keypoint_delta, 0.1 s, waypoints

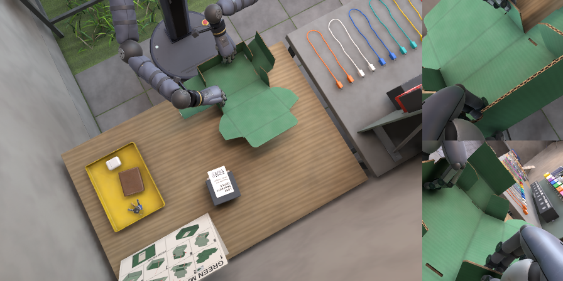R 21 1092 349, 28 96 -7, 84 -21 50, 0, tips 15 39 123, 21 51 124, 4 52 125, -13 53 121, -28 51 109. L 49 1155 571, 1 100 -1, -54 1 84, 3, tips 18 -42 121, 22 -60 125, 5 -61 125, -13 -62 123, -27 -62 109. Base. Camera 1174, 0 99 15, 100 0 0

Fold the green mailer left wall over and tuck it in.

R500500500500501500500501500t502516494i499491496m500495498r501496499l500500500 L500500499489500516510500485t499514502i501490500m500491500r500492499l500491500 B500500500
